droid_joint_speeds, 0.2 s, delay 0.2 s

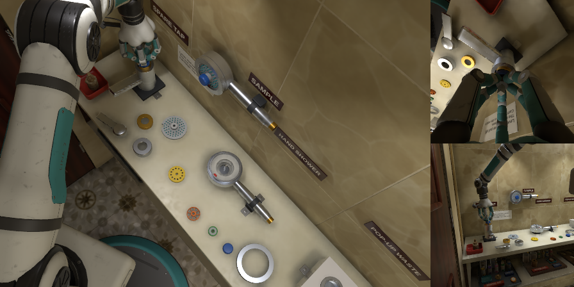R joints -18 66 62 -6 56 59, 697 189 157, -5 -11 -99, 80 -60 3, 17, tips 0 -17 145, 16 -5 145, 10 13 145, -10 13 145, -16 -6 146. Torso joints 855. Camera 140 -204 1073, 39 8 -92, 41 -91 10

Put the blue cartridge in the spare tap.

[0.00, 0.05, -0.03, 0.00, -0.02, 0.00, 0.98, 0.000, 0.000, 0.000, 0.000, 0.000, 0.000, 0.000, 0.000, 0.000, 0.000, 0.000, 0.000, 0.000, 0.000, 0.000, 0.000]
